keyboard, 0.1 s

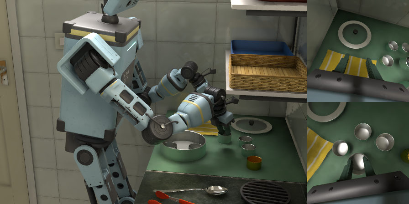R 313 738 1620, 30 93 22, 60 0 -80, 30. L 306 684 1861, 64 76 -10, -16 1 -99, 50. Base. Camera 811, 0 34 94, 100 0 0

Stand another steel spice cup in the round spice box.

R> a19 r8 w1 q3 z7
